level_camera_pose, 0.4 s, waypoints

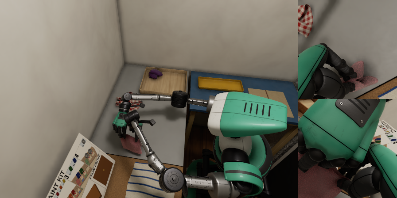R -152 935 582, -7 92 -38, -18 -38 -91, 4, tips 18 32 125, 25 52 126, 6 49 126, -10 43 56, -22 42 51. L -67 934 566, -7 92 -38, -16 -39 -91, 3, tips 11 -30 125, 24 -47 125, 7 -49 124, -10 -43 56, -22 -42 51. Base. Camera 1861, 0 73 68, 100 0 0
R462734396493592462482462409004t500500500i500500500m500500500r500500500l500500500 L483733391493592462484461409003t500500500i500500500m500500500r500500500l500500500 B500500500

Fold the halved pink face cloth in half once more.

R464743405491588454483453413000t501537483i494482492m498482489r499500500 L485743401491588454484453413000t508461483i493515493m498513492r500501500l501501501
